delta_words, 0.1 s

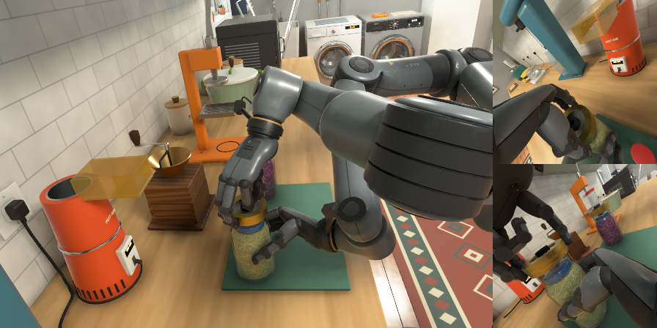R -41 462 517, -92 34 -17, -19 0 98, 76, tips 16 1 125, 28 95 127, 6 92 125, -17 91 121. L -50 375 515, -1 100 0, 62 1 78, 72, tips 17 0 123, 27 -88 125, 6 -89 125, -13 -40 67. Camera 542, -6 48 87, 99 12 0

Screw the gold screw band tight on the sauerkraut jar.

R right 0 tipaway 0 close 15t503526501i499486502m500489499r500500500 L right 0 tipaway 0 close 18t501471499i499510500m500510499r500500497
